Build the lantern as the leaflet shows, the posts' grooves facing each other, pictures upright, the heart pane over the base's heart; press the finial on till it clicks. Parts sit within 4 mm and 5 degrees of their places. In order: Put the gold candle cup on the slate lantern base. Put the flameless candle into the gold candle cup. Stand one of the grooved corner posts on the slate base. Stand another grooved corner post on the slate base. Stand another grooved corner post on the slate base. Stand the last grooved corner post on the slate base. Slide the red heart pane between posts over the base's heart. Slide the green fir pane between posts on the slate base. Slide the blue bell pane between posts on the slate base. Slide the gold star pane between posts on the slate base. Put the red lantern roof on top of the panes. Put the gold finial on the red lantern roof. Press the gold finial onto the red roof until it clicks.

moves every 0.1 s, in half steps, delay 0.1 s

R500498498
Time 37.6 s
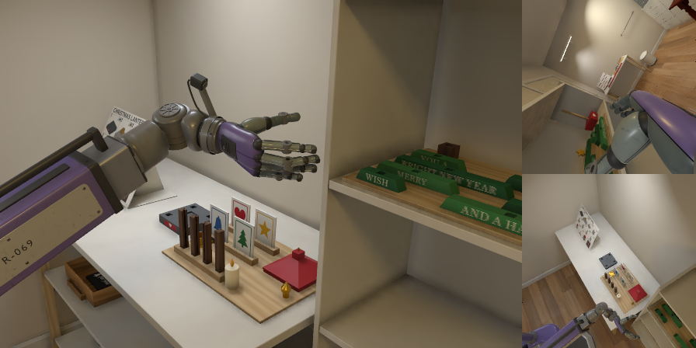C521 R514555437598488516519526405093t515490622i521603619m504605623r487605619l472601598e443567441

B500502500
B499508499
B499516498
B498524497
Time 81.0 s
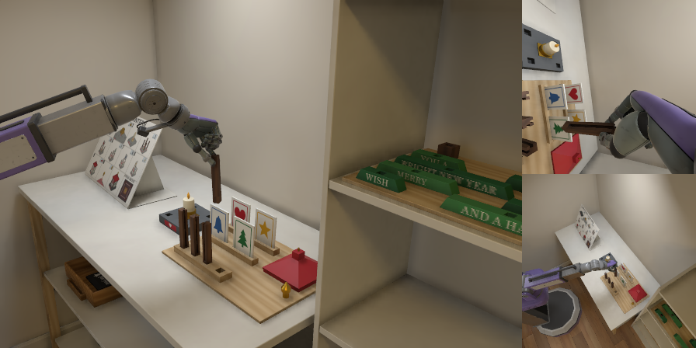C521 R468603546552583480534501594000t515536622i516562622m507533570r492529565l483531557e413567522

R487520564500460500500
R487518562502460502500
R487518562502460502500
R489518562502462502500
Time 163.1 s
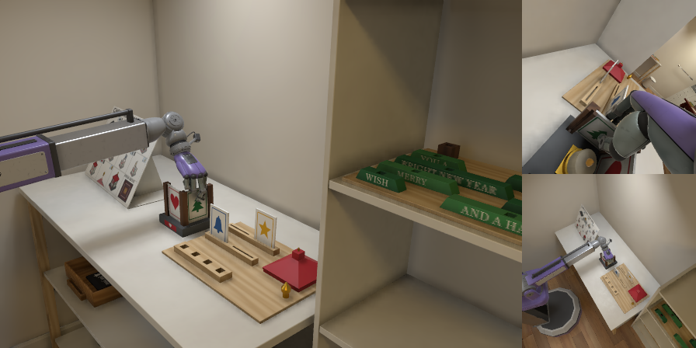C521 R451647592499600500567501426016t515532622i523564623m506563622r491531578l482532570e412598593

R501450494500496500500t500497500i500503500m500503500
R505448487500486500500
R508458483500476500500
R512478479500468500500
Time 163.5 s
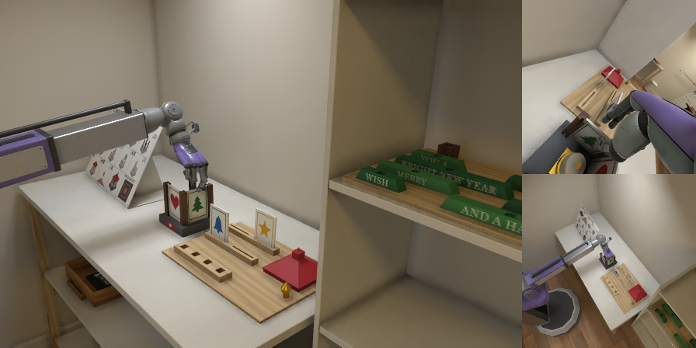C521 R452638591498600500572501430021t515529622i523566623m506565623r491531578l482532570e412591591

R513490476498464500500
R515496476498464500500
R515498476498464500500
R513500474498462500500
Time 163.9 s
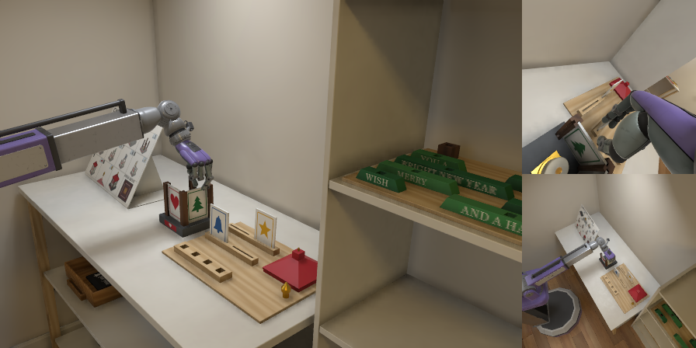C521 R455636586498600498587501450022t515529622i523566623m506566623r491532578l482532570e411589583

R513500476500464500500
R513500474500464500500
R513500476500464500500
R513502476498464500500
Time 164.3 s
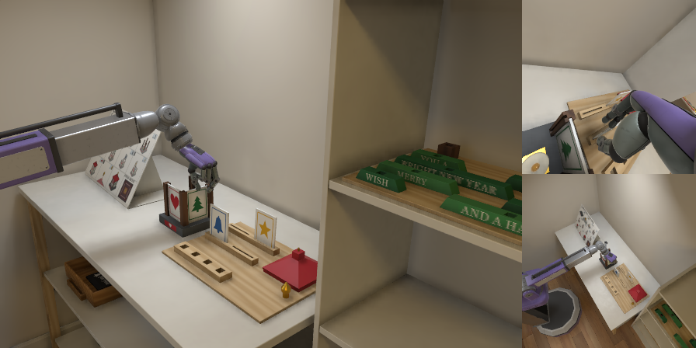C521 R458637582498600497597501476022t515529622i523566623m506566623r491532578l482532570e411589573

R515502476498462498500
R513500474500464498500
R513500474500464500500
R513500476500464500500
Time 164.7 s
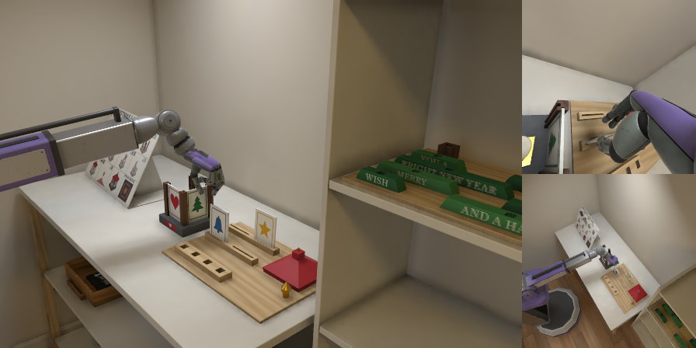C521 R461638577499600495600501502022t515529622i523566623m506566623r491532578l482532570e413590563

R513500476498462498500
R513500474498462498500
R513500476500464498500
R515500474500464500500
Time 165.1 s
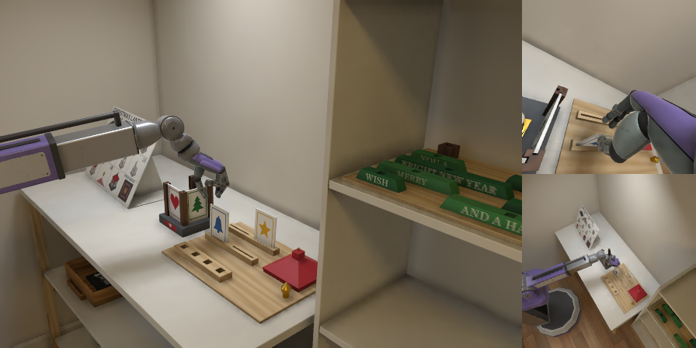C521 R465638572502600493596501529022t515529622i523566623m506566623r491532578l482532570e416590554

R513500476500464500500
R513500476500464498500
R513500476500464498500
R513502476498464498500
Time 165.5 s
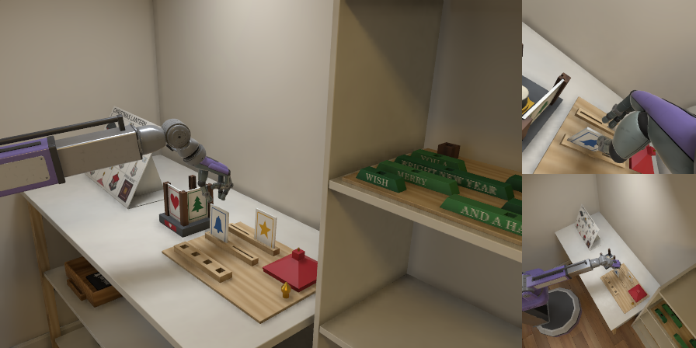C521 R468639568504600493585500553022t515529622i523566623m506566623r491532578l482532570e421591544

R510500479500470498500
R505498487
hold
hold
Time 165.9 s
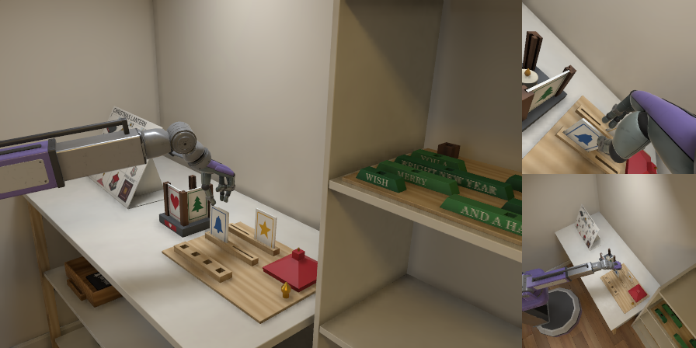C521 R470639565506600494575499566022t515529622i523566623m506566623r491532578l482532570e425591538

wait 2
R498498500
R498500500
R498500500
hold
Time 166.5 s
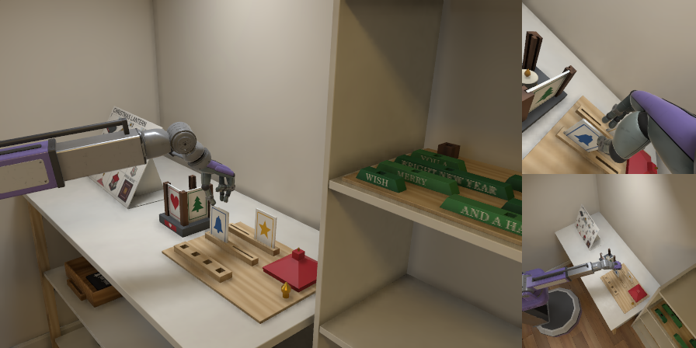C521 R470639565506600494575500566022t515529622i523566623m506566623r491532578l482532570e425591538

hold
hold
R498518498498500502500
R498538498
R500546500
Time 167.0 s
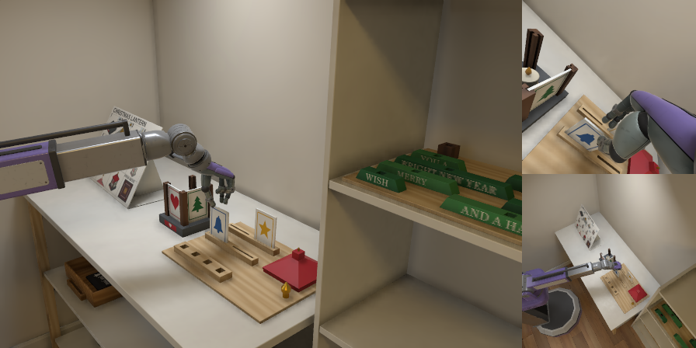C521 R470643565505600493575501566022t515529622i523566623m506566623r491532578l482532570e425595538

R500540500
R498530500
R498524498
R498512498
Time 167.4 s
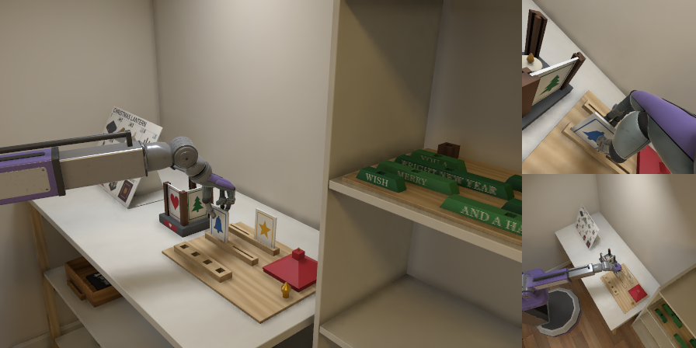C521 R470650566505600493575501566022t515529622i523566623m506566623r491532578l482532570e425600539

hold
hold
R500498498t500504500i500493499m500497500
Rt500505500i500492498m500496500
Rt500505500i500493499m500496500
